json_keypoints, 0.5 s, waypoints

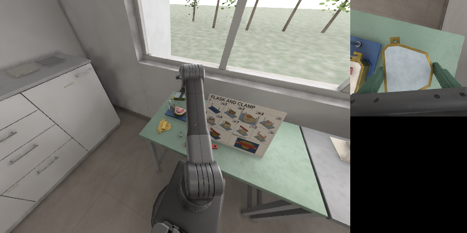R 705 355 927, -12 35 -93, 95 32 0, 95. Base. Camera -94 36 1564, 62 29 -73, 42 -91 0
{"arm": {"points": [720.3, 312.8, 1038.6, 651.1, 336.0, 927.3, 759.8, 373.3, 926.9]}, "base": [0.0, 0.0, 0.000]}

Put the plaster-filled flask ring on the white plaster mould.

{"arm": {"points": [709.6, 319.6, 1089.4, 645.9, 292.2, 978.3, 692.5, 386.2, 978.0]}, "base": [0.2, -0.2, 0.001]}
